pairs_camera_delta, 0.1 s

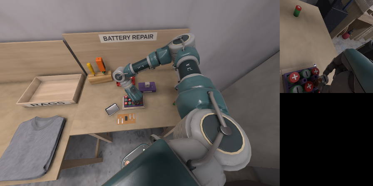R -18 51 649, -1 55 83, 77 54 -35, 7, tips 15 32 124, 15 64 125, 7 44 69, -10 40 61, -21 40 55. Base. Head -35 56. Camera 651, 0 -55 -83

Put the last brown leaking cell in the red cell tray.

position x=-3 y=-29 z=-30 rotation rx=-0.1 ry=-1.1 rz=-1.6 grip=-7 thumb thumb_x=+1 thumb_y=+12 thumb_z=-3 index index_x=+2 index_y=-12 index_z=-4 middle middle_x=+0 middle_y=+0 middle_z=-2 ring ring_x=+0 ring_y=+0 ring_z=-2 little little_x=+0 little_y=+0 little_z=-2 | head pan=+0.2 tilt=+0.0
